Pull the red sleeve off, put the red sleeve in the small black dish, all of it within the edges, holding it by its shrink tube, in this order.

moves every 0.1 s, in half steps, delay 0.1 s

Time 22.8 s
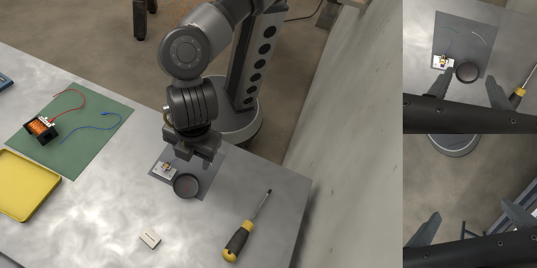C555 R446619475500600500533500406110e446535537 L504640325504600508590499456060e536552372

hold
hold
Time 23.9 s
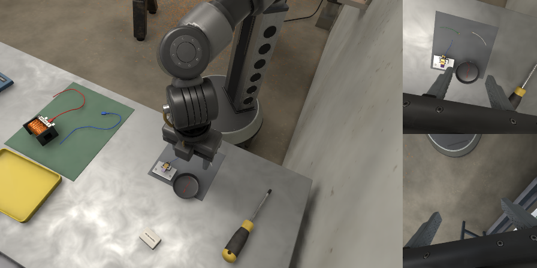C555 R447619476500600500533500406110e446535537 L504640325504600508590499456060e536552372

done
